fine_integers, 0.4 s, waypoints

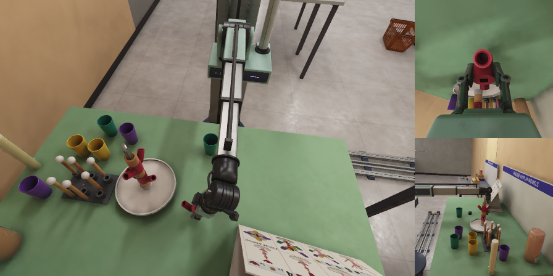R 909 -65 67, -6 -33 -94, 98 -18 0, 39. Base. Camera 1118 -15 815, -57 -6 -82, -13 99 2
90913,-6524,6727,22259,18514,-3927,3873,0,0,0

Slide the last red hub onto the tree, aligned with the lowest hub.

89054,-12434,21038,22119,18542,-3935,2893,-1,14,0
